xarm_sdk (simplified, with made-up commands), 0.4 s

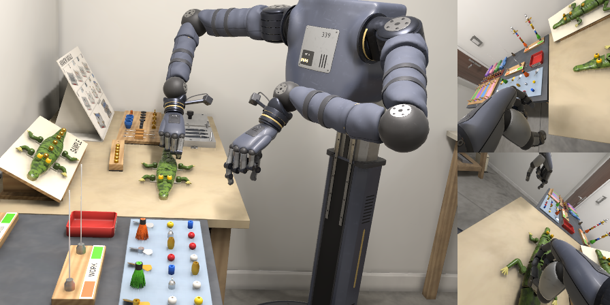R 388 -253 35, 1 4 -100, 51 86 4, 0, tips 17 40 104, 20 54 107, 7 44 64, -10 42 57, -22 41 52. L 420 100 103, 0 0 -100, -100 0 0, 34, tips 15 -13 124, 15 -80 125, 6 -43 74, -10 -41 66, -21 -39 60. Base. Camera 1177 1020 527, -58 -76 -29, -81 59 9
right.set_servo_cartesian([388.1, -253.5, 35.2, 177.7, -0.4, 149.1])
right.set_gripper_position(0)
right.move_thumb(17.2, 40.5, 104.5)
right.move_index(20.0, 54.5, 107.3)
right.move_middle(6.7, 44.4, 63.7)
right.move_ring(-10.3, 42.4, 56.8)
right.move_little(-21.8, 41.1, 51.5)
left.set_servo_cartesian([420.2, 99.6, 103.3, 179.9, 0.0, -89.9])
left.set_gripper_position(301)
left.move_thumb(15.3, -12.7, 124.2)
left.move_index(15.1, -80.2, 125.5)
left.move_middle(6.3, -43.2, 73.9)
left.move_ring(-9.8, -40.6, 66.2)
left.move_little(-21.1, -39.1, 59.5)
base.move(0.0, 0.0, 0.0)

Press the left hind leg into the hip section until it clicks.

right.set_servo_cartesian([384.2, -250.2, 30.1, 177.7, -0.4, 149.1])
right.move_thumb(22.3, 66.6, 83.7)
right.move_index(25.2, 31.6, 87.0)
right.move_middle(6.7, 44.3, 63.2)
right.move_ring(-10.0, 42.8, 56.2)
right.move_little(-21.3, 41.4, 51.7)
left.set_servo_cartesian([420.4, 99.6, 103.2, 179.9, 0.0, -89.9])
left.move_thumb(15.0, -12.5, 124.1)
left.move_index(14.7, -80.4, 125.4)
left.move_middle(6.3, -43.7, 73.4)
left.move_ring(-9.9, -40.6, 65.7)
left.move_little(-21.5, -38.7, 59.0)
